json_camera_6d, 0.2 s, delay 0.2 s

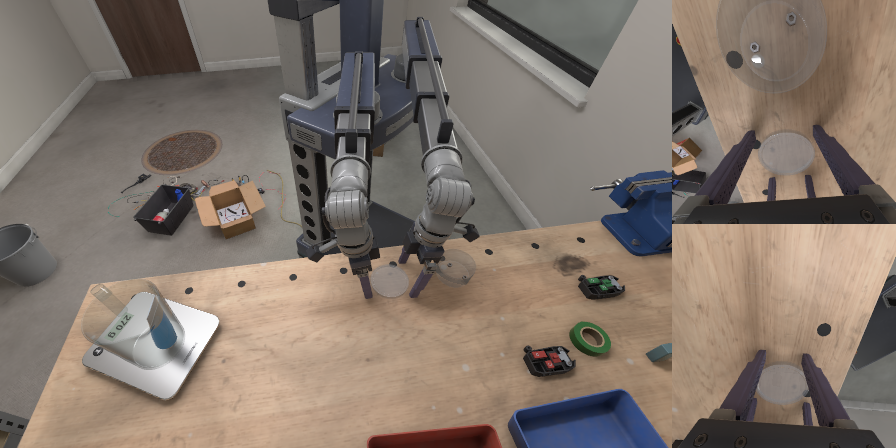R 66 130 721, 20 65 73, -13 -72 68, 50. L 165 117 729, -13 68 72, 13 73 -67, 80. Camera 1519, -3 -68 -74
{"right": {"position": [0.066, 0.130, 0.721], "rotation": [-0.971, 0.232, 0.055, -0.135, -0.724, 0.676], "gripper": 0.050}, "left": {"position": [0.165, 0.117, 0.729], "rotation": [0.983, -0.008, 0.185, 0.132, 0.730, -0.671], "gripper": 0.080}}

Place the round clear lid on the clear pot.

{"right": {"position": [0.078, 0.130, 0.723], "rotation": [-0.983, 0.184, 0.001, -0.136, -0.727, 0.673], "gripper": 0.050}, "left": {"position": [0.159, 0.118, 0.730], "rotation": [0.990, -0.059, 0.130, 0.132, 0.726, -0.674], "gripper": 0.080}}
